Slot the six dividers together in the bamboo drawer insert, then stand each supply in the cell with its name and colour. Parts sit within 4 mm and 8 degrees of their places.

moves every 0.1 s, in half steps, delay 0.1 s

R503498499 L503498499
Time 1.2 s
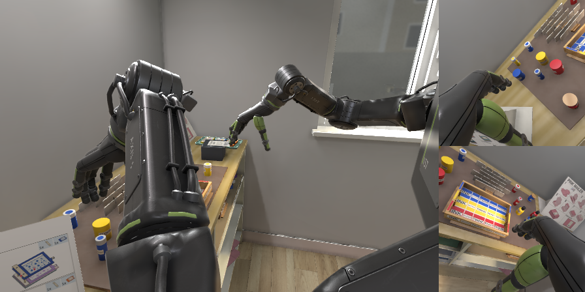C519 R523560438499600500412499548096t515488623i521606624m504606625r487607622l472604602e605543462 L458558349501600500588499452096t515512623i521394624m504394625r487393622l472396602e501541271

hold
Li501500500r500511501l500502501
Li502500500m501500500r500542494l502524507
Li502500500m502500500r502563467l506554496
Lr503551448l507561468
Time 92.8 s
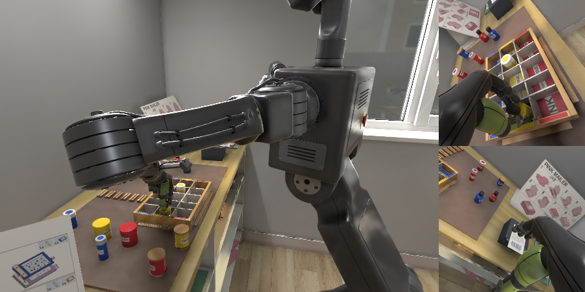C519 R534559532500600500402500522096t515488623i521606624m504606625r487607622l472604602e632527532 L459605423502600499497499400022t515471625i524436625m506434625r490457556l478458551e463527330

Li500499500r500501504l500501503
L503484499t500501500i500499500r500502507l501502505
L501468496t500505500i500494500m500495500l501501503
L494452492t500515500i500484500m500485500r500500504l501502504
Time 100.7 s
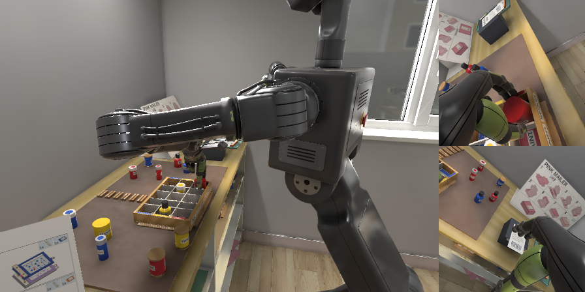C519 R534559532500600500402500522096t515488623i521606624m504606625r487607622l472604602e632528532 L482607465501600499496499400050t515486624i524421626m506421625r490459565l478461559e451536374

L499478497
L500458500t500489500i500511500m500510500
L499440502t500495500i500503500m500502500l501500500e496460501
L492438518i500504500m500504500e497458516
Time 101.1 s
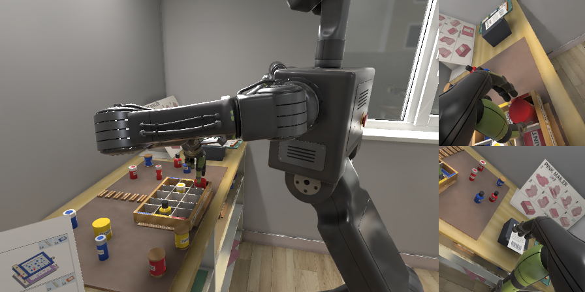C519 R534559532500600500402500522096t515488623i521606624m504606625r487607622l472604602e632528532 L482599465501600499496499400037t515479625i524427626m506427626r490459566l478461560e450531374

L484452543t500496500i500504500m500505500e499464540
L475472568m500506500
L468488584
L463496591t500496499i499504499m500502499
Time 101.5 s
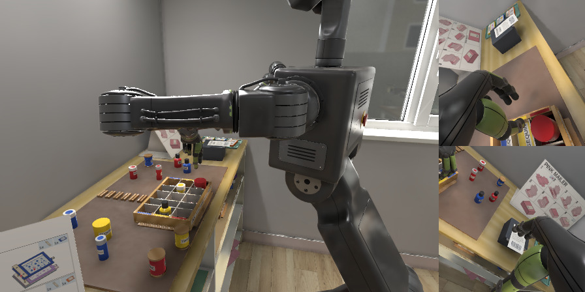C519 R534559532500600500402500522096t515488623i521606624m504606625r487607622l472604602e632527532 L476593479501600498496498400030t515476625i524431626m506432626r491459566l479461560e451526385

L463502593t500499500i500501500m500500499
L463504591
L463506593i500499500m500499500
L466508588m500500501
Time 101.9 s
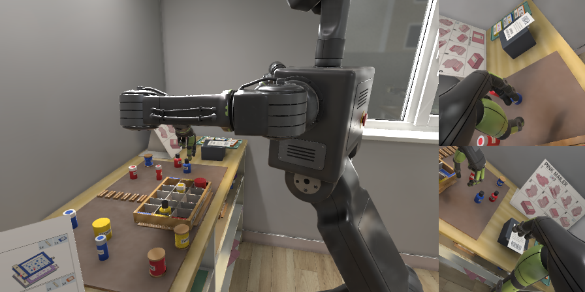C519 R534559532500600500402500522096t515488623i521606624m504606625r487607622l472604602e632527532 L469594497501600498496498400028t515475625i524432626m506432625r491459566l479461560e454527398

L470514577
L478518554
L487524527
L494520506
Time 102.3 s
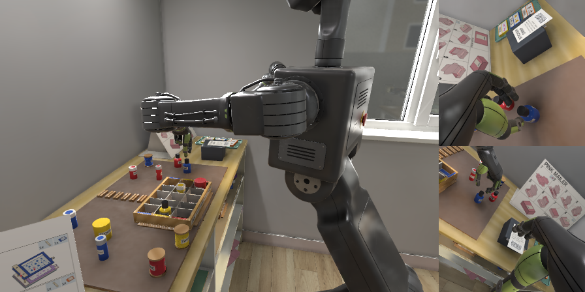C519 R534559533500600500402500522096t515488623i521606624m504606625r487607622l472604602e632527532 L463598513501600499496499400028t515475625i524432625m506432626r491459566l479461560e462534415

L499508497
hold
L501500496
hold
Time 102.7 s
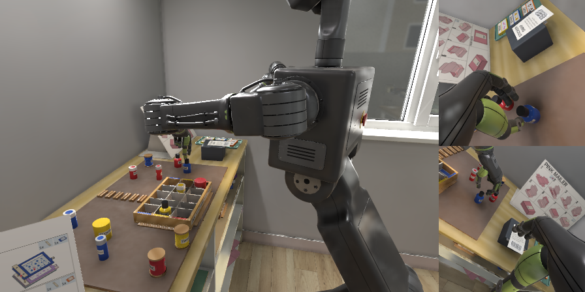C519 R534559532500600500402500522096t515488623i521606624m504606625r487607622l472604602e632527532 L463599513501600499496499400028t515475625i524432625m506432626r491459566l479461560e463535415

L501498498
L501498498
L503506497
L503514497
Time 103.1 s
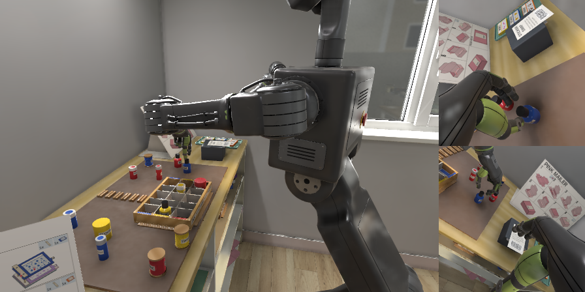C519 R534559532500600500402500522096t515488623i521606624m504606625r487607622l472604602e632527532 L463600513501600499496499400028t515475625i524432625m506432626r491459566l479461560e463536415

L503524497e506508508
L501528498t500494500i500505500m500506500
L501522498
L501512496t500494500i500505500m500506500
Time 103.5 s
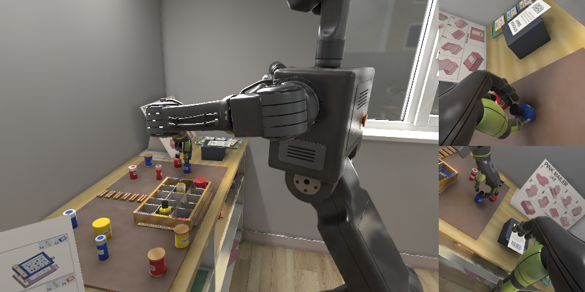C519 R534559532500600500402500522096t515488623i521606624m504606625r487607622l472604602e632528532 L463605513501600499496499400023t515472625i524434625m506435626r491459566l479461560e464537416

L501506496t500495500i500505500m500506500
L501504496t500495500i500505500m500506500
Lt500500499i500505500m500500499
Lt500497499i500501500m500503499
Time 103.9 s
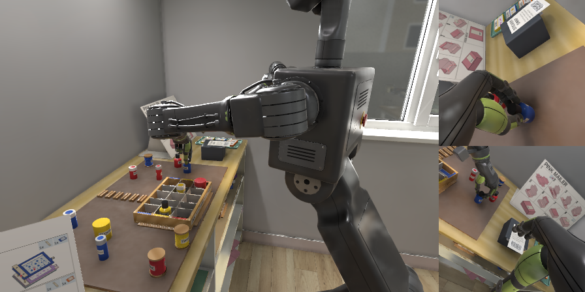C519 R534559532500600500402500522096t515488623i521606624m504606625r487607622l472604602e632528532 L463606513500600499496499400014t515469625i524440626m506439626r491459566l479461560e464539416

Lt500491498i499502499m500505498r500500499l500500499
L499502496t501486496i499504498m500507497r499500497l500500497
Lt501484496i499506498m500508497
L501498496r500500497l501500497
L501486496t501486496r500500497
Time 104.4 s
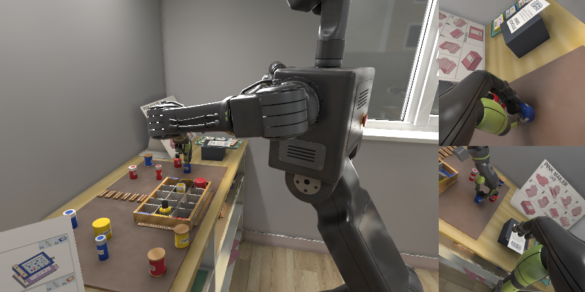C519 R534559532500600500402500522096t515488623i521606624m504606625r487607622l472604602e632528532 L463607513500600499496499400013t516468625i524440625m507440626r490459563l479461557e464539416

L500472494l501499498
L494450479t500490497i499504498m499507497r500500497l500500498
L491436457l500500498
L485440432r500499497l500500498
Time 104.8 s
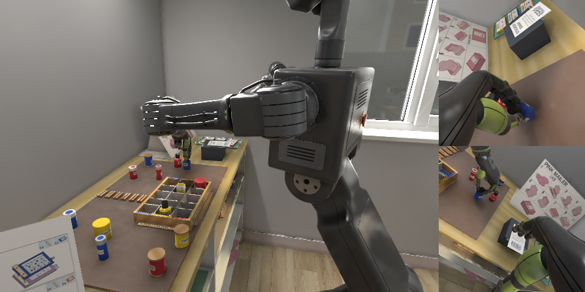C519 R534559533500600500402500522096t515488623i521606624m504606625r487607622l472604602e632528532 L462598509500600499496499400013t515468625i524440625m506440626r490460559l479460554e460533411

L482454414l500499498e461460422
L480466403500500500500t501488496i499505499r500499498e465468410
L479478398t501486496i499506499m500508497r500499498l500499499e472478408
L479486398l500499499
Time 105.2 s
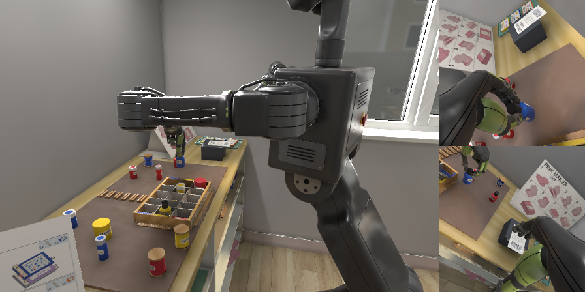C519 R534559532500600500402500522096t515488623i521606624m504606625r487607622l472604602e632527532 L458590489500600500497500400013t516467625i524440625m506440626r490458557l479459552e452526391

L479490398i499506498r499499499
L477488398r499499499
L477490398
L478490396
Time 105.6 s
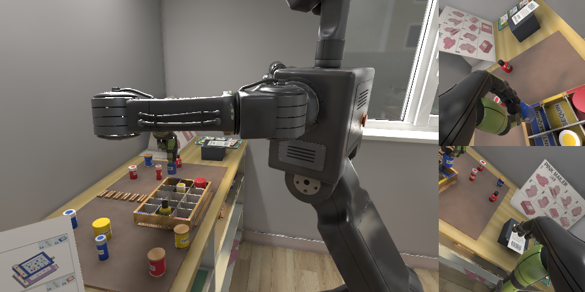C519 R534559532500600500402500522096t515488623i521606624m504606625r487607622l472604602e632528532 L454589470500600500497500400013t516468625i524440625m507440626r490457556l478458551e450525375

L479492398e512490407
L479490398
L479490400
L479496398
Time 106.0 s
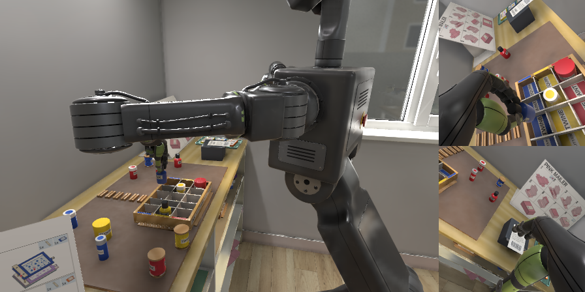C519 R534559532500600500402500522096t515488623i521606624m504606625r487607622l472604602e632527532 L449587445501600500497500400013t516468625i524440625m507440626r490457556l478458551e454524348

L478504402
L482518416t500490497i499504499m499506497
L487532437
L493536464
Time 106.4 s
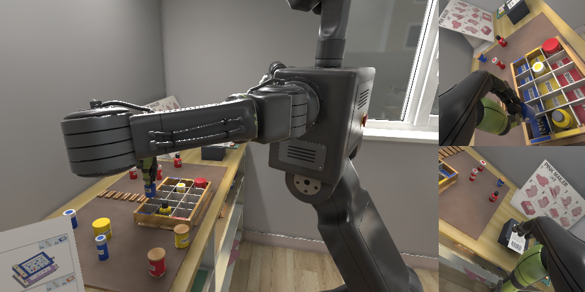C519 R534559532500600500402500522096t515488623i521606624m504606625r487607622l472604602e632528532 L445591428501600500496500400013t516468625i524440625m506440626r490457556l478458551e461526333

L498532487m500506498
L501518496
hold
hold
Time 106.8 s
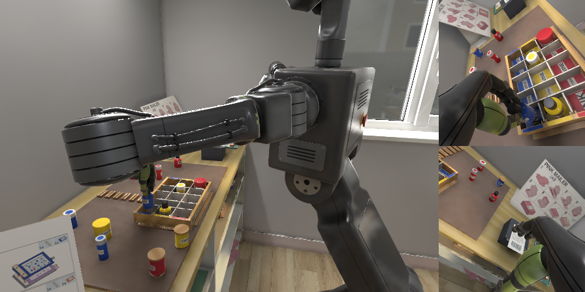C519 R534559532500600500402500522096t515488623i521606624m504606625r487607622l472604602e632528532 L444595426501600500496500400013t516468625i524440626m506440626r490457556l478458551e462527333

hold
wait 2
L502498501
hold
L502498501
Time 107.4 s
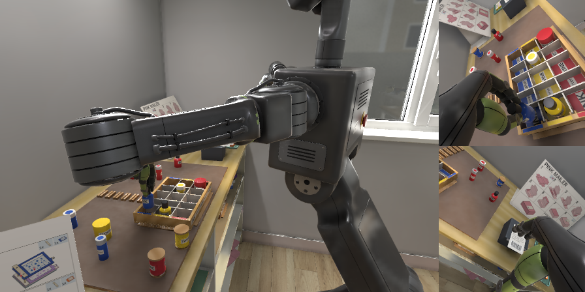C519 R534559532500600500402500522096t515488623i521606624m504606625r487607622l472604602e632528532 L444595426501600500497500400013t516468625i524440626m506440626r490457556l478458551e462527333

hold
hold
L499504497
L498512499
L500522500
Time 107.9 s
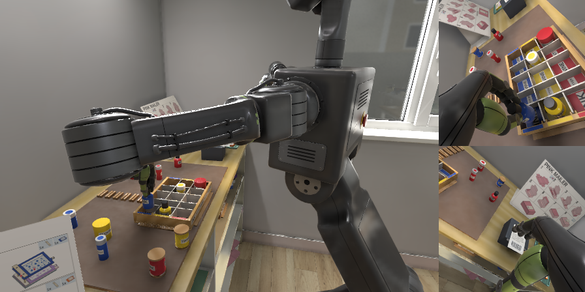C519 R534559532500600500402500522096t515488623i521606624m504606625r487607622l472604602e632528532 L444597426501600500497500400013t516468625i524440626m506440626r490457556l478458551e461528333

L503530499
L503530499
L503528499e495502509
L501518498
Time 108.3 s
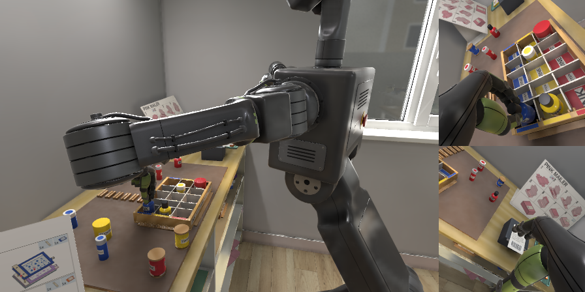C519 R534559532500600500402500522096t515488623i521606624m504606625r487607622l472604602e632528532 L444603426501600499497499400013t516468625i524440626m506440626r490457556l478458551e461529335

L501508498t500493498i499504499m500505498
L503504499t500498499i500501499m500502499
L500502500t500501500i500499500m500499500
Lt500503500i500496500m500496500
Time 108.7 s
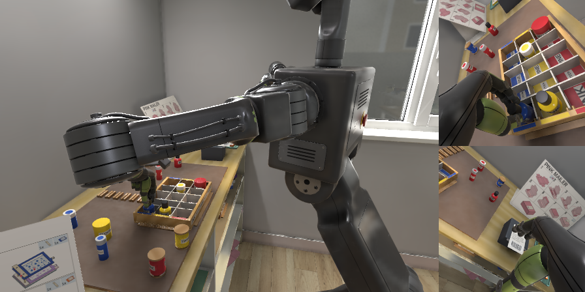C519 R534559532500600500402500522096t515488623i521606624m504606625r487607622l472604602e632527532 L444605426501600499497499400015t515469625i524440625m506439626r490457556l478458551e460529335

Lt500504500i500494500m500494500
Lt500504500i500494500m500494500r500500503l500501501
Lt500502500i500497500m500497500r500501504l501502505
L503496499m500500499r500502507l500501504
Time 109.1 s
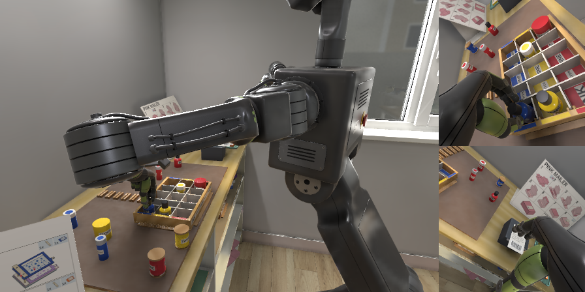C519 R534559532500600500402500522096t515488623i521606624m504606625r487607622l472604602e632527532 L444605426501600499497500400025t515473625i524434625m506433626r490458557l478459552e460529336

L503484499r500501504l500501503
L499468497500498500500t500505500i500495500m500495500r500499503l500500502
L489454494t500508500i500492500m500492500r500500502
L475448492500496500500r500500502l501500502
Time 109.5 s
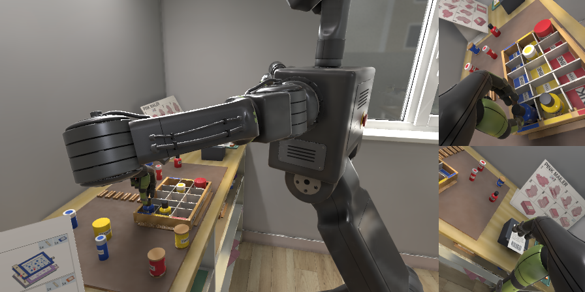C519 R534559532500600500402500522096t515488623i521606624m504606625r487607622l472604602e632527532 L443599426501600499497499400033t515477625i524429625m506429626r490458563l478460557e461528334

L447458489500490500500r500500502
L422476482500484500500r500500502l500500502
L408492480500482500500
L400502477500482500500r500501501l500500501
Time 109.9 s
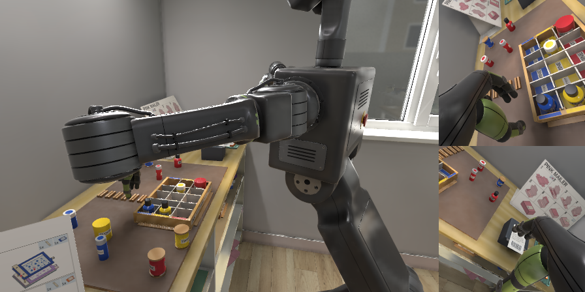C519 R534559532500600500402500522096t515488623i521606624m504606625r487607622l472604602e632528532 L428594423501600500507499400041t515481625i524425625m506426625r490459565l478460559e461527335

L398506478500482500500
L400508477500482500500e482502534
L400508477499482502500
L402508478501482503500
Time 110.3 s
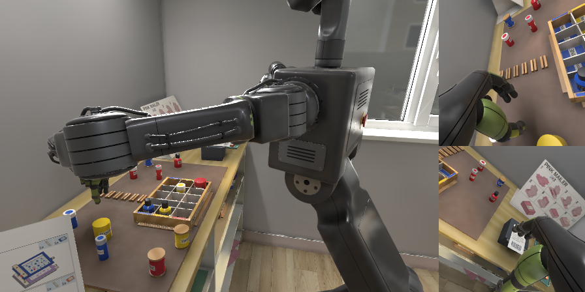C519 R534559532500600500402500522096t515488623i521606624m504606625r487607622l472604602e632528532 L405596418502600500521499402041t515481625i524425625m506426625r490460566l478460559e457528342

L410512478502482501500
L424518481500484500500
L451524488499490502500
L478524495499496502500
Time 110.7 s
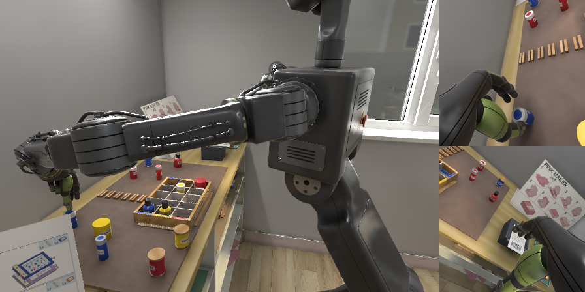C519 R534559532500600500402500522096t515488623i521606624m504606625r487607622l472604602e632528532 L390599415502600501531500405041t515481625i524425625m506426625r490460566l478460559e454532350

L495514496
hold
hold
hold
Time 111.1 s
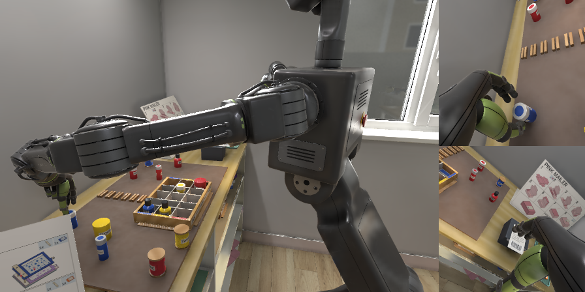C519 R534559532500600500402500522096t515488623i521606624m504606625r487607622l472604602e632528532 L388602414501600500531500405041t515481625i524425625m506426625r490460566l478460559e454534352

L500504500
L500512500499500502500
L500520500
L502524501t500494500i500505500m500505500
